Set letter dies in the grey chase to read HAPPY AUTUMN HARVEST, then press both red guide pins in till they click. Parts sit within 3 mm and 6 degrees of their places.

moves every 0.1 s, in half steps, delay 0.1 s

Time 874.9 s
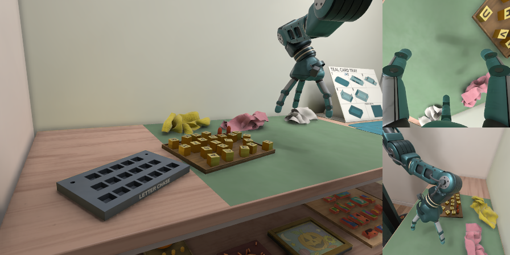C515 R590532443500600500427500568148t500416653i573542653m427542653e576463390

hold
E498490
E493468
E488444
E486434
E489446
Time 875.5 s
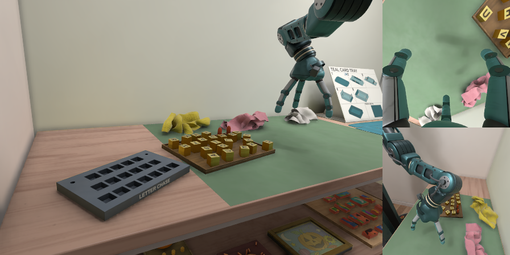C515 R590532443500600500427500568148t500416653i573542653m427542653e576463390

hold
hold
hold
hold
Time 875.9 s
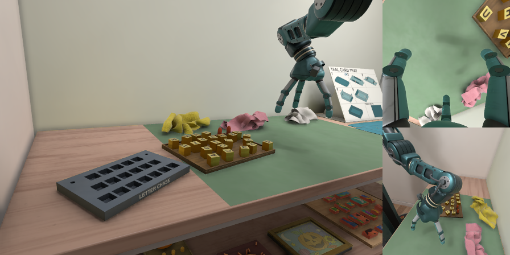C515 R590532443500600500427500568148t500416653i573542653m427542653e576463390

hold
hold
R492500500501494501500
R482498500503488503500
R469498501501480504500
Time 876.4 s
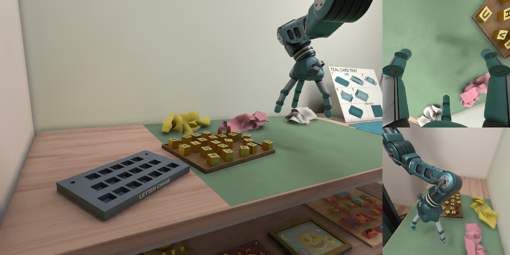C515 R589532443499600501425499566148t500416653i573542653m427542653e576464389

R457496501503472506500
R449496497503466506500
R446494494503464506500
R447492492503464506500
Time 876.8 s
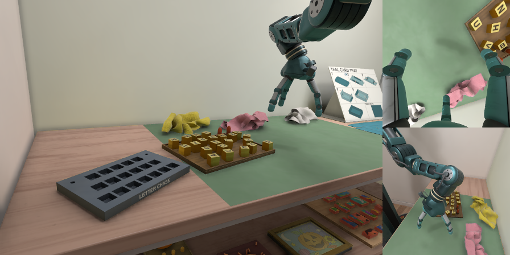C515 R580531443495600501413495549148t500416653i573542653m427542653e572468385

R448492487503462506500
R449492482501462504500
R452490479503462503500
R453488478503462503500
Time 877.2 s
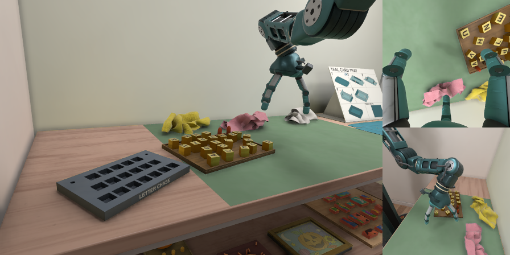C515 R569529440492600501403492524148t500416653i573542653m427542653e568474379

R456486475501462501500
R459484472501460501500
R461486468501462501500
R464484466501462499500
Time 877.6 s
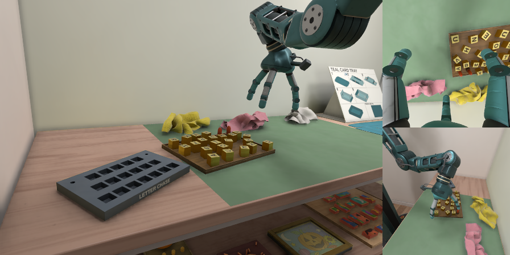C515 R560526434490600500401490496148t500416653i573542653m427542653e564479372

R466482463501462499500
R471482462500462497500
R472482460502462496500
R475480458502462496500
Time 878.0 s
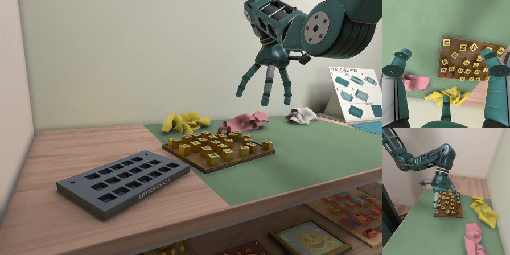C515 R554523427492600498405492469148t500416653i573542653m427542653e562484364

R480478456502462496500
R484478458503464494500
R487478458502466493500
R490482466502472493500
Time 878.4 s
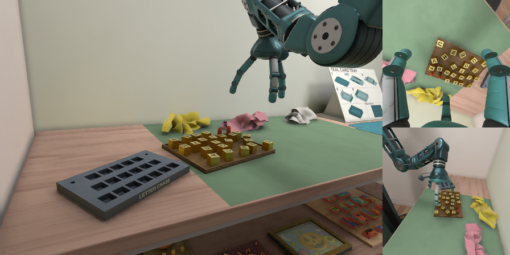C515 R550518418497600499416497445148t500416653i573542653m427542653e561488355

R494486473502478496500
R495492483500486497500
R499494490499492499500
R500496494500496500500
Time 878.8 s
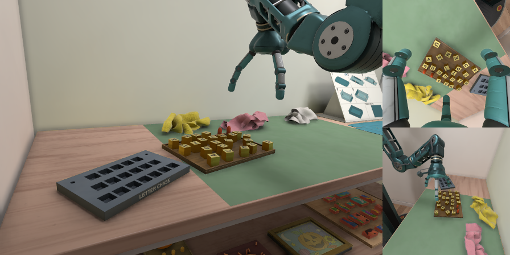C515 R549515413500600500425500434148t500416653i573542653m427542653e562490350

hold
R499500499
hold
hold
hold
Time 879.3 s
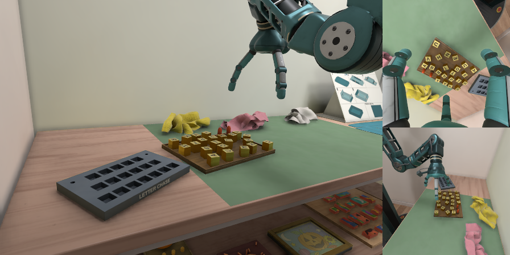C515 R549515412500600500426500433148t500416653i573542653m427542653e562490349

R498500504t500505500i495497500m505497500
R497498508500502500500t500511500i491495500m509495500
R497496511500504500500t500511500i490494500m510494500
R497498511500506500500t500509500i491495500m509495500
R496498514500508500500t500506500i491495500m509495500
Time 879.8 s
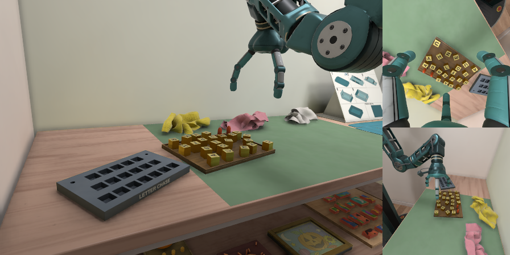C515 R548515414500600500425500434132t500425653i564537653m436537653e561489351

R496500514500508500500t500505500i491495500m509495500
R495500515500510500500t500506500i491495500m509495500
R493504517500512500500t500507500i491495500m509495500
R493508517500514500500t500508500i490494500m510494500
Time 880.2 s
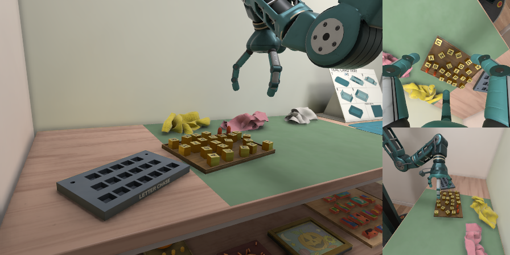C515 R547515416500600500421500439111t500433653i554531653m446531653e560488354

R495516515500514500500t500508500i490494500m510494500
R497520511500514500500t500508500i490494500m510494500
R498524507501516499500t500508500i490494500m510494500
R498524507501516499500t500508500i490494500m510494500
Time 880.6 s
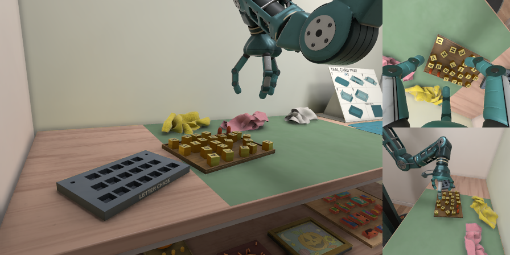C515 R546518420500600500415500447087t500443653i543525653m457525653e559487357

R497524506500516500500t500508500i489494500m511494500
R498524504500516500500t500511500i489494500m511494500
R500524503500516500500t500512500i489494500m511494500
R500526503500514500500t500512500i490494500m507496500
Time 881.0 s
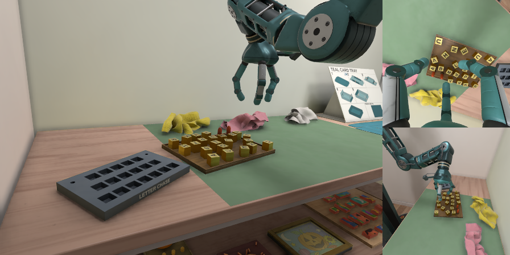C515 R546523421500600500410500457062t500453653i531518653m469518653e558486357

R500524503500514500500t500513500i495497500m505497500
R499526501500516500500t500513499i496498499m504498499
R499524501500516500500t500505498i493496497m507496497
R499526501500516500500t500517493i477487488m524486488
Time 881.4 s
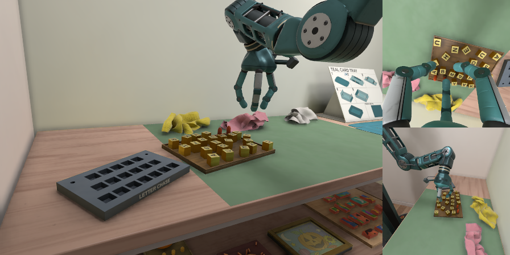C515 R546528421500600500405500467039t500469653i522513653m477513653e558486358

R499524501500516500500t500504500i501500500m500500501
R500524500500514500500t500512496i488493494m512493494
R501522501501514501500t500496504i512507506m488507506
R501520501501514501500
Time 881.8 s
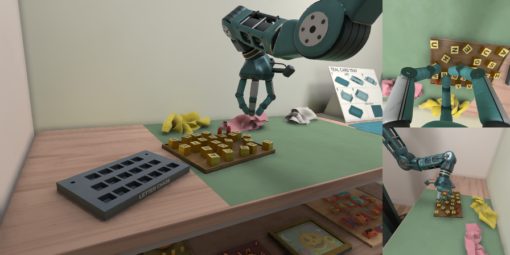C515 R546533421500600500402500478017t500479650i513507649m487507649e557485359

R500518500500512500500
R500518500500510500500
R499516501500510500500t500499500m498501500
R500514500500508500500
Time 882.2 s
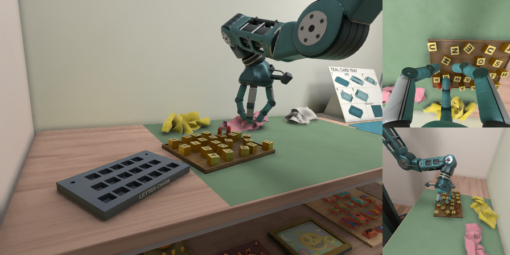C515 R546537422500600500401500487031t500476653i520512652m479512653e557485360

R500510500500506500500
R500508500500506500500
R500506500
R500506500500502500500
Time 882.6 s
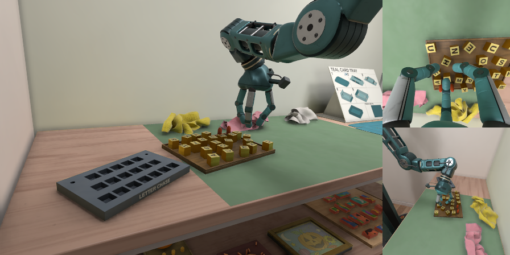C515 R546540422500600500400500492032t500476652i521512653m479512652e557484361

R500506500
R500506500
R500504500500502500500
hold
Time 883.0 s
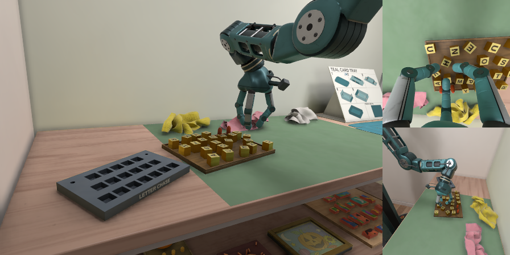C515 R546541422500600500400500493032t500476652i521512653m479512652e557484361

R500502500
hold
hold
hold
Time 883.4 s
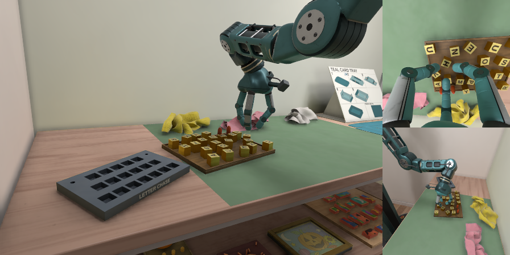C515 R546541422500600500400500494032t500476652i521512653m479512652e557484361

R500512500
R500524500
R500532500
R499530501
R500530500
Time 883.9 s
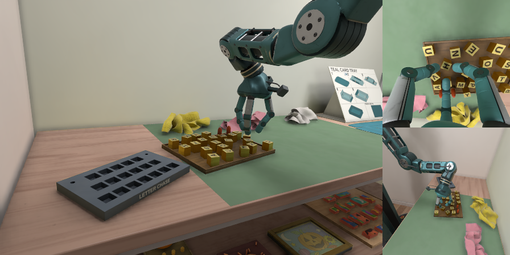C515 R546546422500600500400500494032t500476652i521512653m479512652e557484361

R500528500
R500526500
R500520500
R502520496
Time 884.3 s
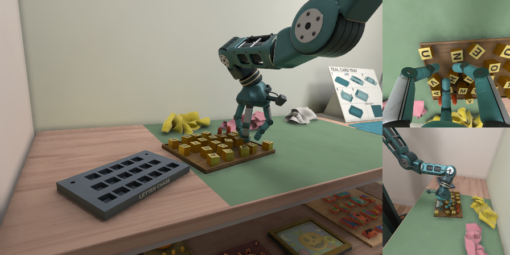C515 R545551422500600501400500494030t500476652i521512653m481511651e556483362

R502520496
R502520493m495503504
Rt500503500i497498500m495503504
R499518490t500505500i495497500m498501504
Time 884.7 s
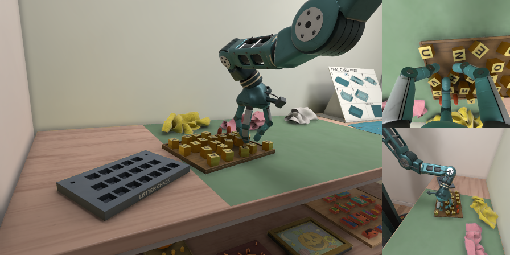C515 R546552423499600502400499494028t500476652i521512653m484509649e556483363

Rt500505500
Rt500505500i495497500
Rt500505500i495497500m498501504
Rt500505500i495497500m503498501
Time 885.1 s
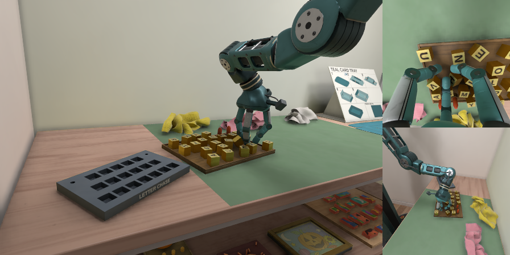C515 R546554422500600500400500494022t500481652i516509653m483510652e556483362

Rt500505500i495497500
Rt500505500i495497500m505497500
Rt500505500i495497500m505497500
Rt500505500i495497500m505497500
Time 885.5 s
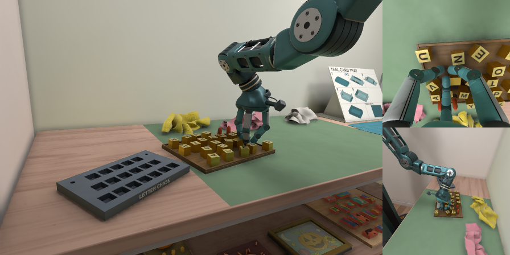C515 R546554422500600500400500494011t500487653i510506653m485509653e556483363

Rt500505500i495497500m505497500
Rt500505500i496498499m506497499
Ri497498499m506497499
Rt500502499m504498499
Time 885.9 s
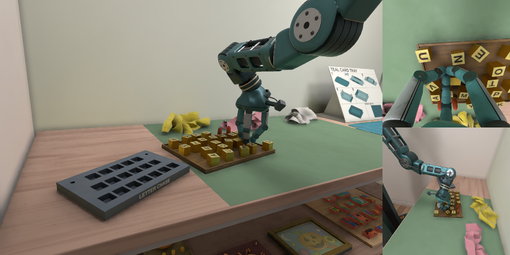C515 R546554422500600500400500494001t500492653i507504654m491505653e556483363

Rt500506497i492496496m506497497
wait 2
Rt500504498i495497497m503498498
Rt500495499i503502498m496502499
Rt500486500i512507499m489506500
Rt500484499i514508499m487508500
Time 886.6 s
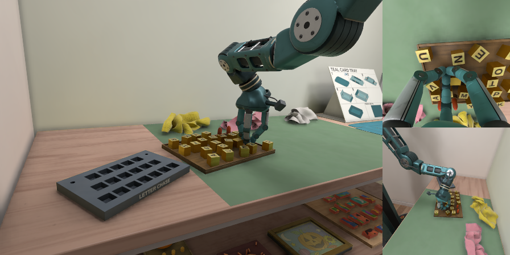C515 R546554422500600500400500494002t500490653i507504653m491505652e556483363

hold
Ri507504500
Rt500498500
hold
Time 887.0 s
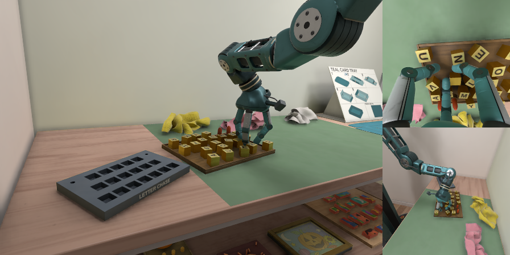C515 R546554422500600500400500494031t500476652i520512652m479512653e556483363

R500490500
R500476500
R500470500
R501476499
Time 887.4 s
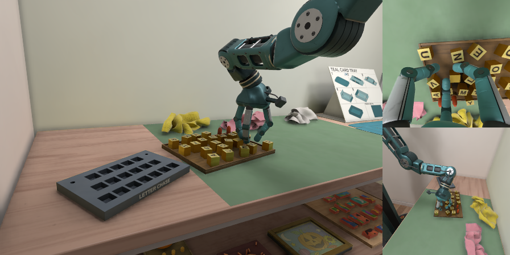C515 R546551422500600500400500494032t500476652i521512652m479512653e556483362

R500488500
R500498500
R499502501
hold
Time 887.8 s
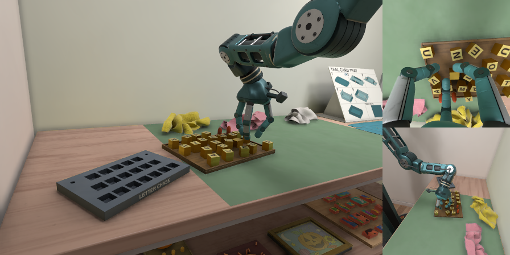C515 R546549422500600500400500494032t500476652i521512652m479512653e557484362

hold
hold
R501484499500494500500t500497500i502501500m498501500
R501466499500488500500t500492500i507504500m493504500
R503444497500482500500t500491500i508505500m492505500
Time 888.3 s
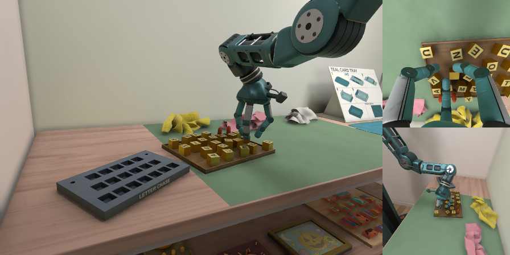C515 R546548422500600500400500492033t500475652i521512652m479512653e557484361

R504434496500476500500t500493500
R509438489500476500500
R516454485500480500500
R518478484499486499500
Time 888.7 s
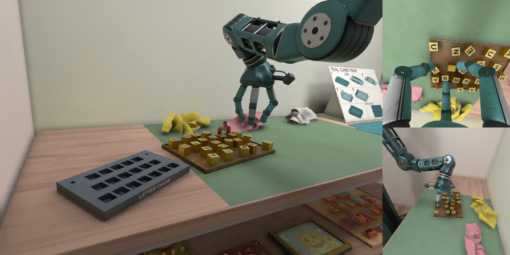C515 R547536421500600500403500477051t500466652i529517652m471517653e558486358

R513494488500492500500
R507502493
R503502497
R501502499
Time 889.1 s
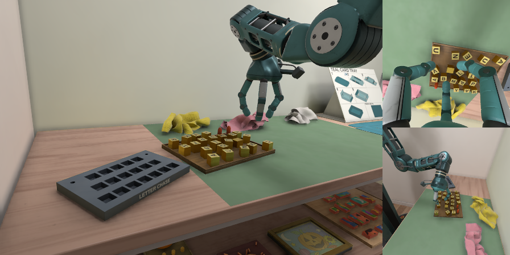C515 R549533418500600500404500471051t500466652i529517652m471517653e561488354

hold
hold
hold
R487498506t500505500i496498500m505497500
R474498513500504500500
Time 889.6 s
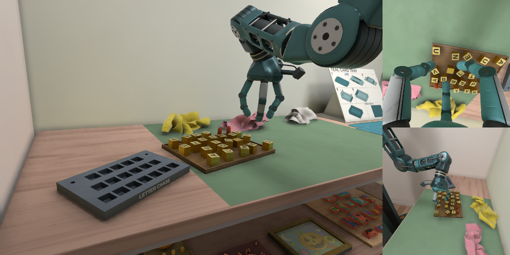C515 R550533418500600500404500471051t500466652i529517652m471517653e561488354

R458508519500508500500t500505500i496498500m505497500
R451522523500510500500t500505500i496498500m505497500
R458544519500510500500t500505500i496498500
R475560511500512500500t500501500i498499500m501499500
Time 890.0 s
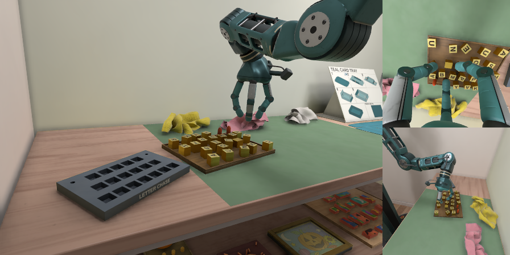C515 R542535422500600500403500475040t500472652i525515652m476514653e556485359

R490558504500510500500t500503499i495497498m506497498
R496544501500508500500t500501500i498499500m501499500
R499528501t500503499i497498499m504498498
R500516500t500505498i494497498m506496497
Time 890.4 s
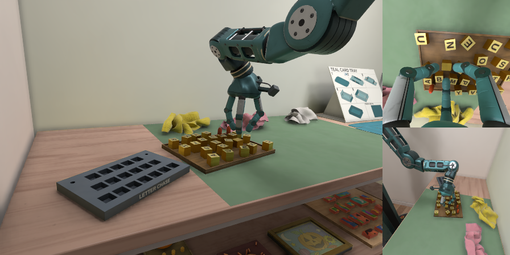C515 R539546423500600500402500482031t500475652i521512651m480511652e553482363

R500510500t500500501i500500501m499501501
R500506500
Rm495503502
Rt500499500
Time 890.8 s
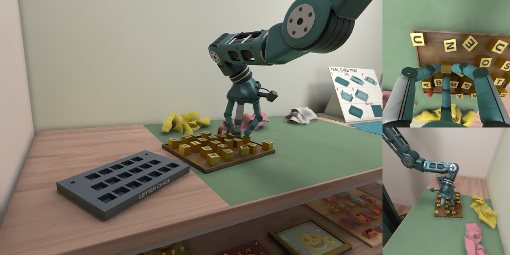C515 R539549423500600500401500483029t500477652i520511652m481511652e553482363

hold
hold
R500498500
R500496503
hold
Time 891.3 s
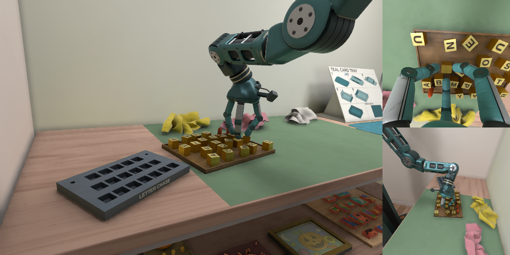C515 R539549423500600500401500483032t500476652i521512653m479512653e553482363

R500500500
hold
R500502500
hold
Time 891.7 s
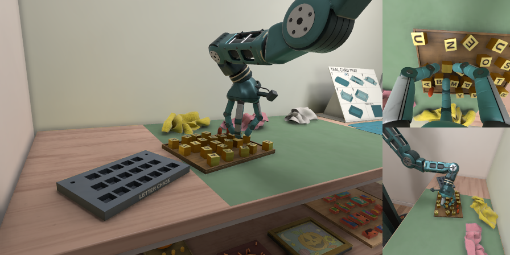C515 R539548423500600500401500483032t500476652i521512653m479512653e553482363

hold
R499498499
R499496499
R499498499
R500502500
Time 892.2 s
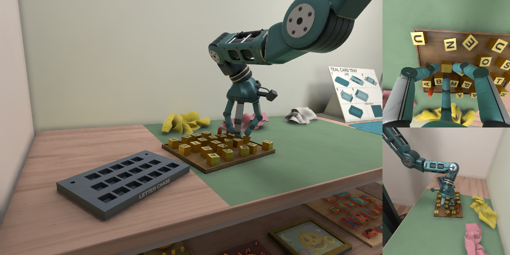C515 R538548423500600500401500483032t500476652i521512653m479512653e553482363

hold
hold
hold
R499498499500504500500
R499498499500506500500
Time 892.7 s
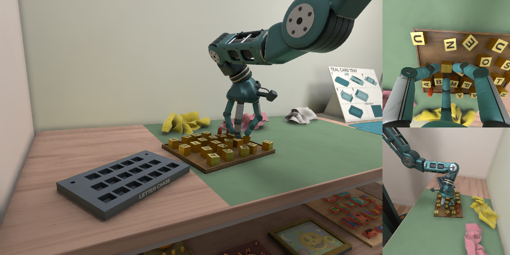C515 R538549423500600500401500483032t500476652i521512653m479512653e553482363

hold
R500502500500502500500
hold
hold
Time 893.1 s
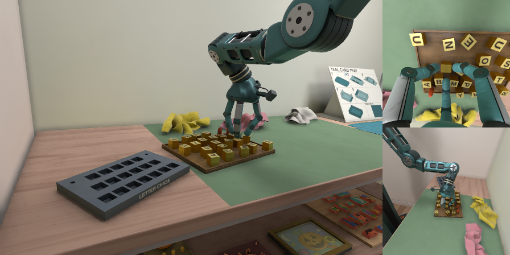C515 R538548423500600500401500486032t500476652i521512653m479512653e553481364

hold
R500506497501498501500t500498500i503501500m498501500
R502510496501494501500
R502516496t500498500
R501516499
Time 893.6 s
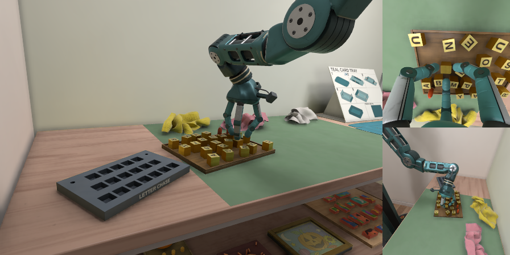C515 R538550423500600500401500484035t500474652i522513653m477513653e553482363

R500516500500498500500
R500514500
R500512500
R500508500500502500500
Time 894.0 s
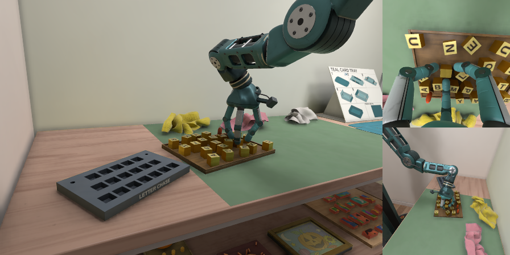C515 R539553423500600500402500482037t500473652i523513653m477513653e553482363

R500504500500508500500
R499502501500514500500
hold
R500500503500504500500
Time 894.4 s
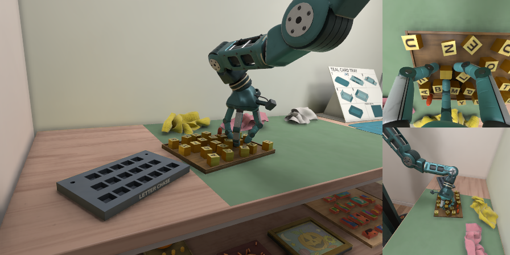C515 R538554423500600500401500487037t500473652i523513653m477513653e552481364

hold
Rt500505500i495497500m505497500
hold
Rt500505500i495497500
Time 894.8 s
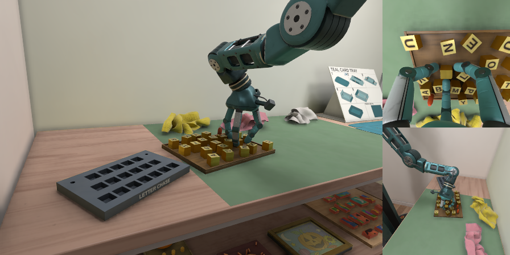C515 R538554423500600500401500489035t500474652i523513653m477513653e552480365

Rt500505500i495497500m505497500
Rt500501500i499499500m505497500
Rt500502499i496498498m503498498
Rt500505497i492495496m507496496
Rt500507497i490494495m508496495
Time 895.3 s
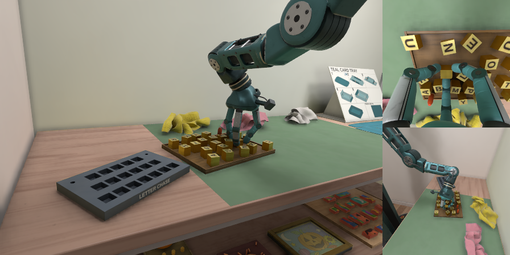C515 R538554423500600500401500489026t500478653i519511653m482510653e552480365

Ri491495496
hold
Rm507496497
hold
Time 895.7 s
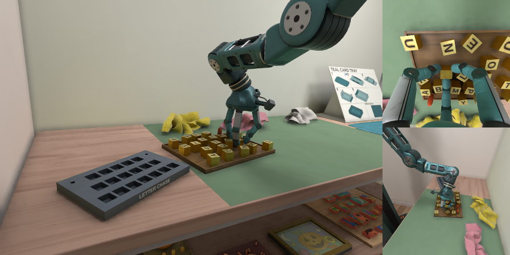C515 R538554423500600500401500489025t500479652i518510653m482510652e552480365

hold
R500484500
R501466499
R514450495
R532446490
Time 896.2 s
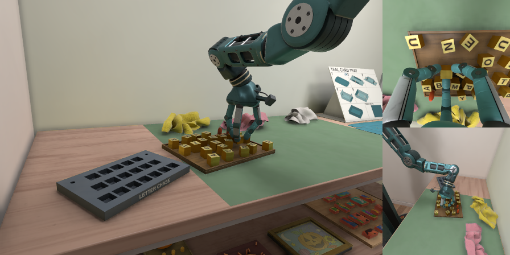C515 R539550423500600500401500489025t500479652i518510653m482510652e553481364

R562460479t500507497i490494495m509495496
R588478472t500508497i489493494m510494495
R604492466i488493494
R605498467499498499500
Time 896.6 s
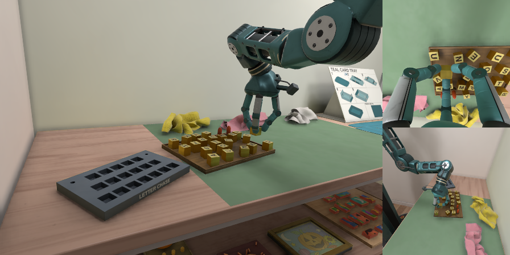C515 R553543419499600500401500489024t500479652i518510652m482510652e560487357

R604504468
R599510470i489493495
R588524472
R573538477500498500500
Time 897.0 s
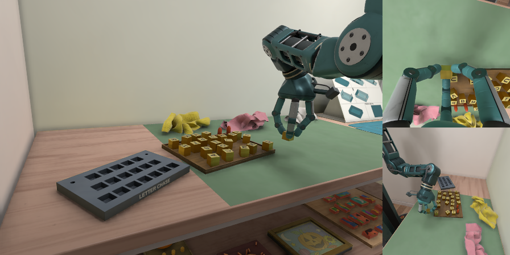C515 R574544412500600500401500488024t500479652i518510652m482510652e570492347

R542548487
R516550494
R500538500
R499522501
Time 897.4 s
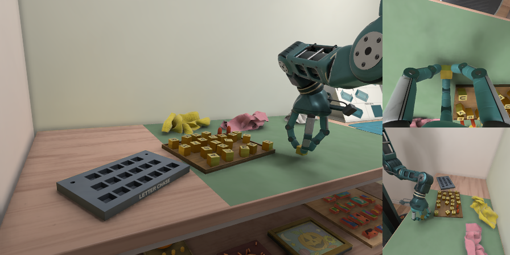C515 R582554409499600500401499487024t500479652i518510652m482510652e573493342

R499510501
R500504500
R500502500
hold
